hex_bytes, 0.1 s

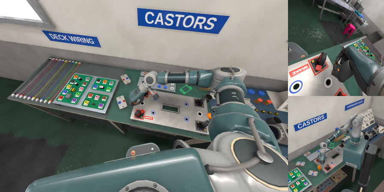R -48 596 274, 0 100 -7, -93 -2 -37, 1, tips 18 34 107, 18 57 108, 6 44 71, -10 41 64, -21 39 57. Base. Head -10 60. Camera 718, 0 87 50, 100 0 0

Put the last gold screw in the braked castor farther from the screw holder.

81F81889A7FA7F47CAFEA800800800800800800800800800800800800800800800800800800800800
